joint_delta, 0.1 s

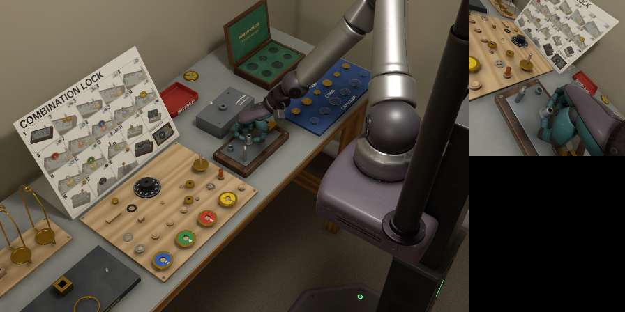R joints 58 66 37 110 -72 -4 6, 487 -74 28, -3 12 -99, 91 42 2, 11, tips 17 28 107, 18 63 109, 6 45 64, -10 41 58, -22 41 52. Torso joints 792. Base. Camera -231 985 1272, 41 -57 -71, -81 -59 0

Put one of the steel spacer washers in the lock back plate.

R481504474494513478492489t501503498i501495498m500500500r500500500l501500500 B500500500
